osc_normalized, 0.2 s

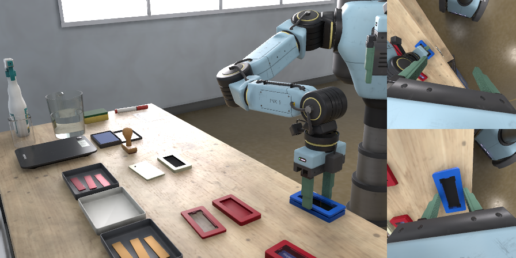R 492 -198 26, 1 0 -100, -78 62 -1, 55. L 419 -49 278, 0 0 -100, 0 100 0, 110. Camera 1305 -231 475, -90 -27 -34, -27 96 -5

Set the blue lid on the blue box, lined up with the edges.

[0.000, 0.000, 0.000, 0.000, 0.000, 0.007, -0.20, 0.000, 0.000, 0.000, 0.000, 0.000, 0.000, -1.00]
